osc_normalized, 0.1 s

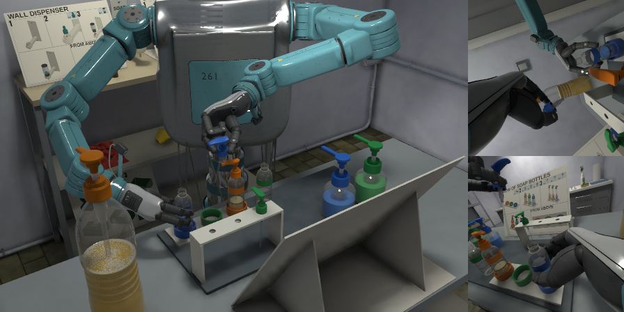R 537 -116 78, -41 73 -55, 87 50 1, 33, tips 15 22 124, 24 69 125, 7 69 125. L 547 -23 235, 91 3 -42, -9 99 -13, 9, tips 15 -30 124, 16 -63 125, 7 -45 62. Base. Camera 1445 -40 707, -88 4 -48, 6 100 -2

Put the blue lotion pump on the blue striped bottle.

[0.000, 0.000, 0.000, 0.000, 0.000, 0.000, 0.64, 0.000, 0.000, 0.000, 0.000, 0.000, 0.000, 0.000, 0.000, 0.000, -0.023, -0.096, 0.024, 0.035, -0.087, -0.061, 1.00, 0.000, 0.000, 0.000, 0.000, 0.000, 0.000, 0.000, 0.000, 0.000, 0.000, 0.000, 0.000]
